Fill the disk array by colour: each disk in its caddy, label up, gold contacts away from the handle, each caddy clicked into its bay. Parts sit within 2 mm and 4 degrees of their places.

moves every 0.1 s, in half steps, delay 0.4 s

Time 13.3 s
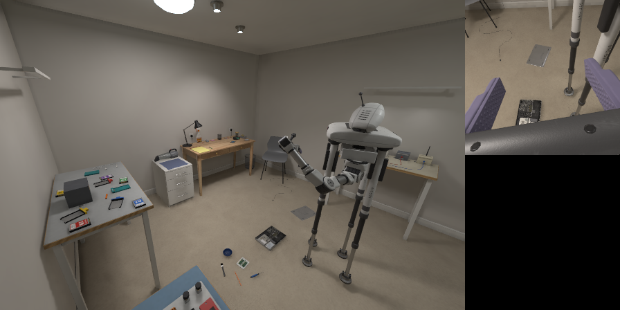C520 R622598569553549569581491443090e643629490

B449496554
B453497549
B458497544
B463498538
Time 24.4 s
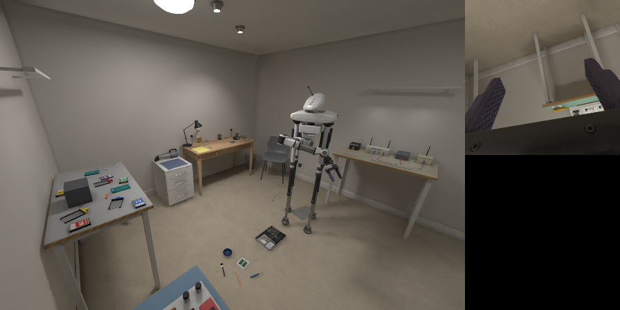C520 R709658567533577445586499550090e615598649

B498494473
B498490461
B497488452
B496486443
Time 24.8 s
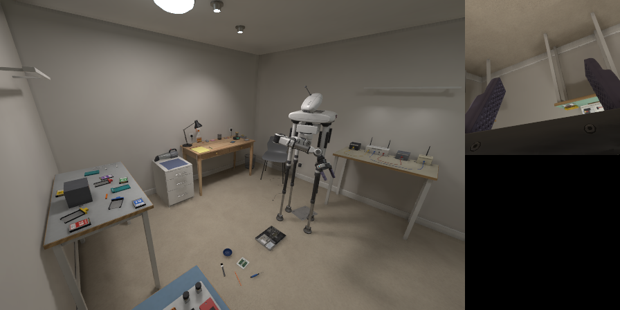C520 R699658570530577443589500546090e609598656

B495485436
B495483431
B495482428
B495482426
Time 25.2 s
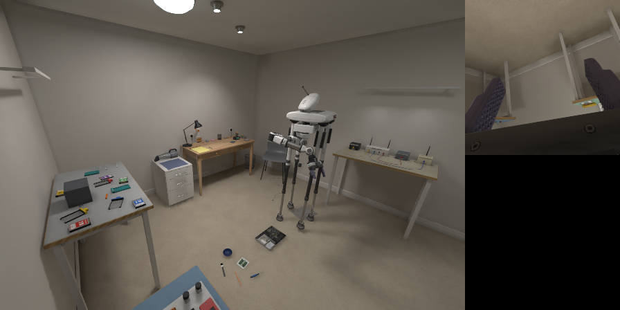C520 R677658576523577440593500536090e598598672

B495483425
B495483427
B495484430
B495485435
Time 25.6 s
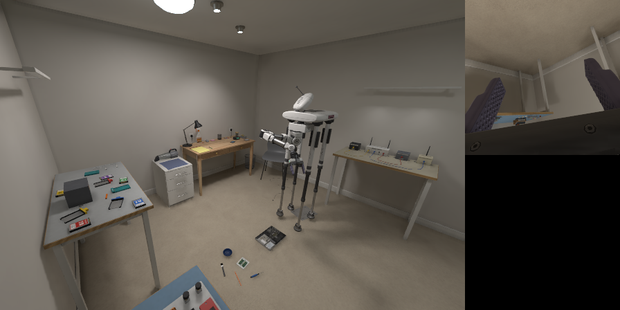C520 R639658595511577437599500516090e581598705

B496486442
B497488451
B498490460
B498493471
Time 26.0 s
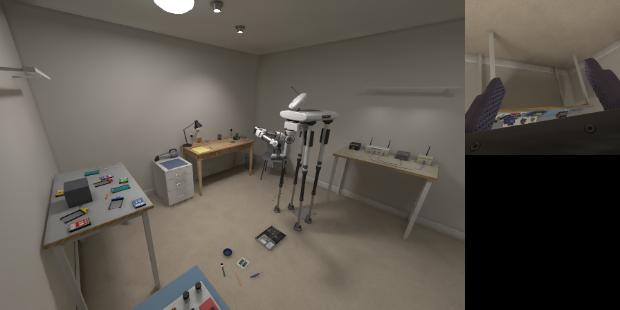C520 R604658624496577436600499494090e571598744

B499496482
B500498492
B504497491
B511493480
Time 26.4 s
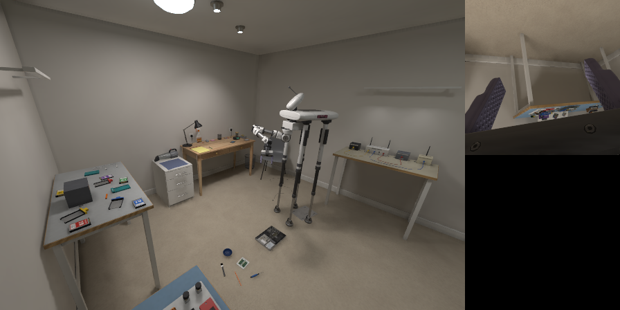C520 R583658649486577437598499478090e570598772

B518488465
B524483452
B529479442
B533476435
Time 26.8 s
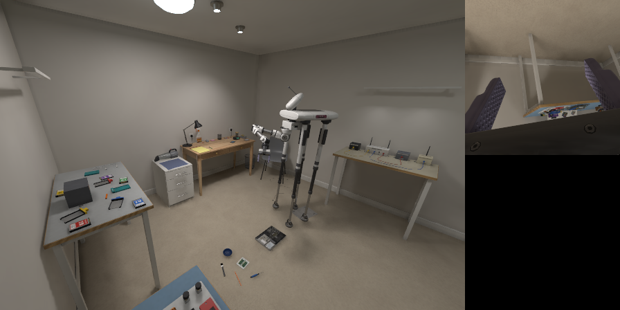C520 R578658655484577438597500474090e569598780

B535474432
B535474431
B532476434
B529479441
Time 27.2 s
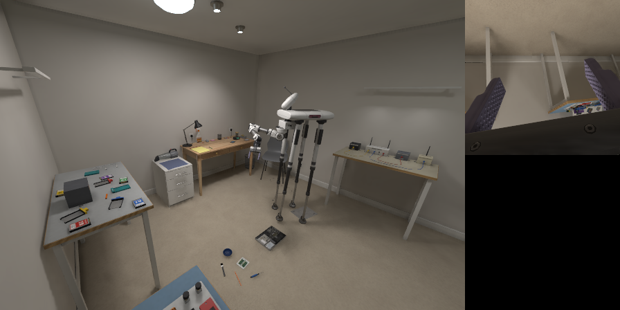C520 R553658679475577441592500461090e561598804

B525482451
B519487463
B512492476
hold
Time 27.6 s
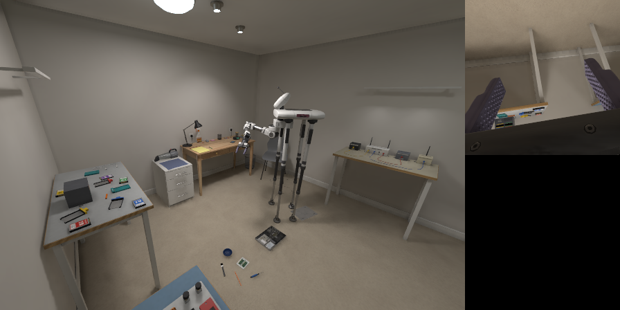C520 R521658723464577447582499443090e555598843

B502499500
B504500503
B508500504
B512499505
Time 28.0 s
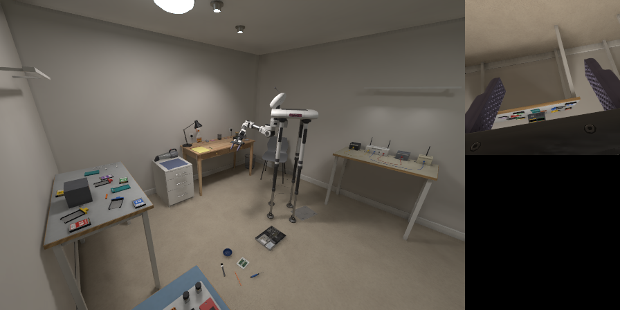C520 R507658751458577451575499434090e555598865

B515498507
B519498508
B522498510
B525497512
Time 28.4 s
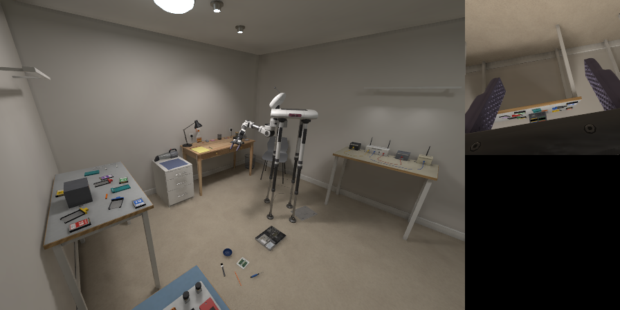C520 R506658750458577451575500434090e553598865

B528497513
B531497514
B534497516
B537497518
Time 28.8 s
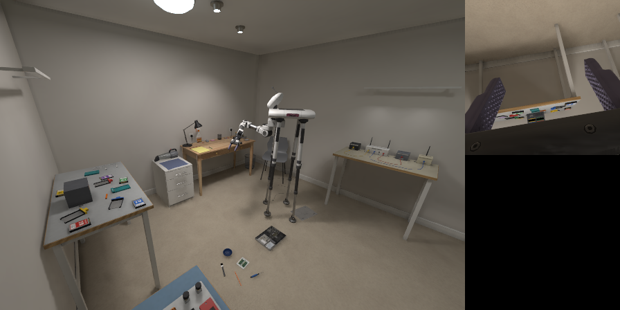C520 R499658748459577451577500436090e544598865

B540497519
B543496520
B546496522
B549496523
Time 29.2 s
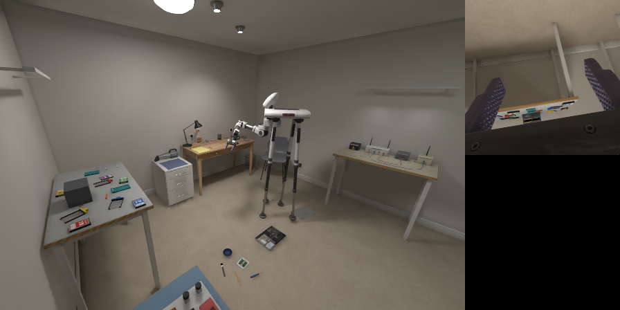C520 R488658745461577449579500439090e528598863

B551496524
B553496525
B556495526
B558495527
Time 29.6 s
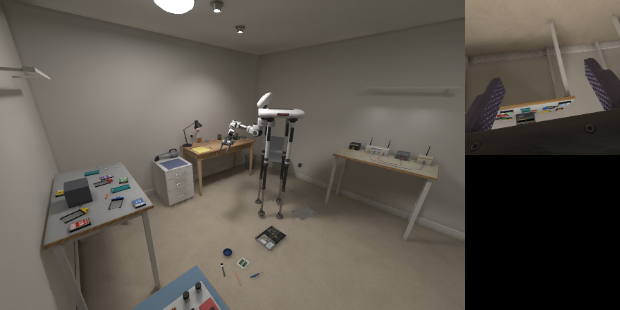C520 R474658739464577446583500444090e506598859

B560495528
B562495529
B564495530
B566495531
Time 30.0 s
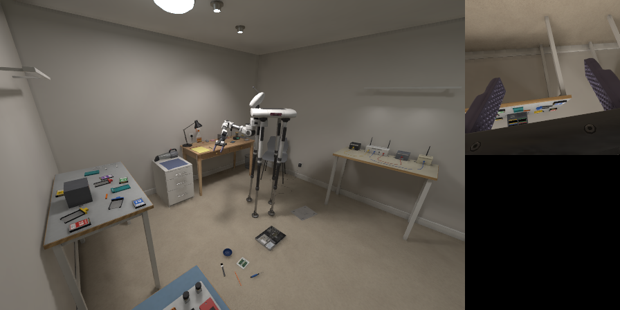C520 R456658731469577444587500451090e479598853

B568495532
B569495533
B570495533
B571495534
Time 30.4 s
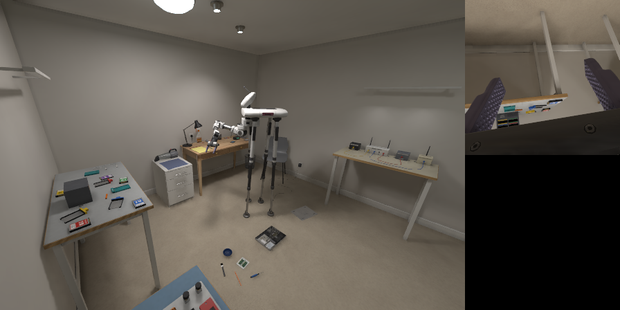C520 R436658719474577441591500459090e448598843

B573495534
B574495534
B574495535
B575494536
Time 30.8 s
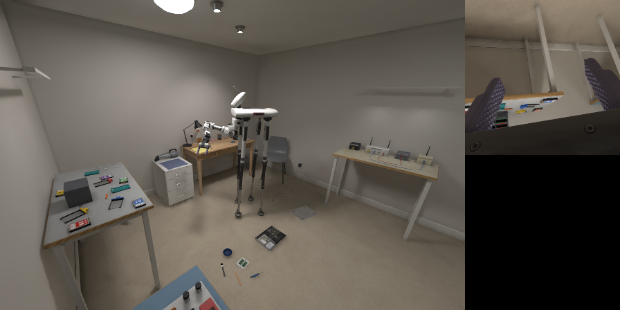C520 R415658704480577439595500468090e415598829

B575494535
B575494535
B576495536
B576495536
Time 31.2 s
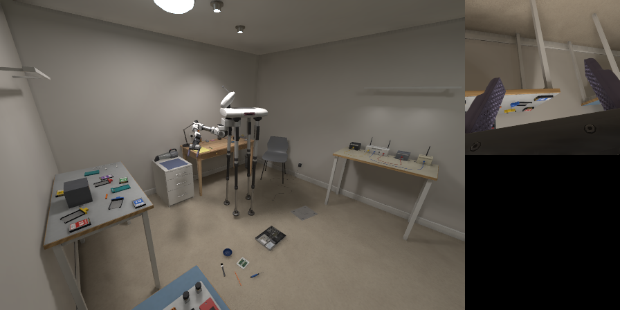C520 R395658686486577437598500478090e381598810

B576495535
B575494535
B575494535
B574495535
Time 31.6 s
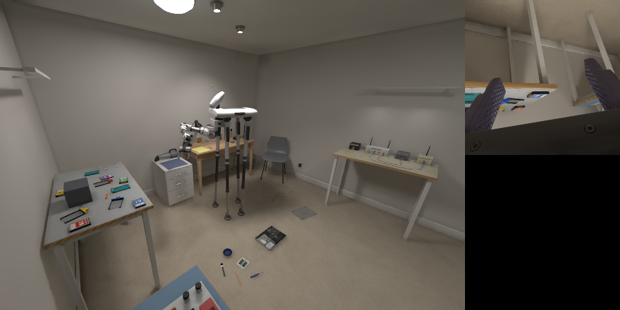C520 R376658665493577436599500489090e349598787

B573495535
B572495534
B572495534
B571495533
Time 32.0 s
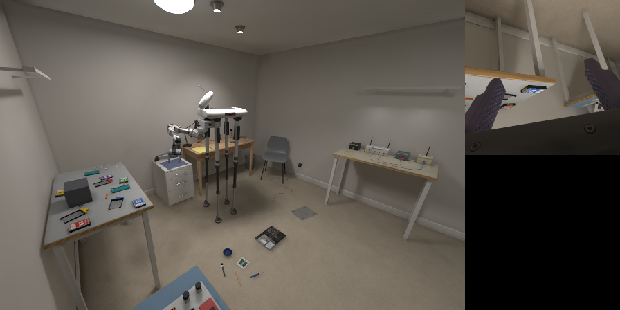C520 R359658643500577436600500500090e319598760

B569495532
B567495532
B565495531
B564495530
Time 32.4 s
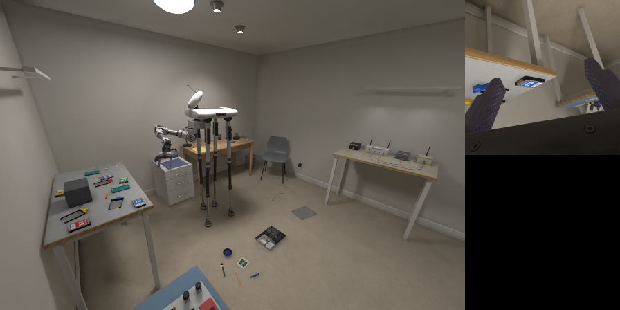C520 R346658619507577436599500511090e294598732

B562495529
B560495528
B558495527
B556495526
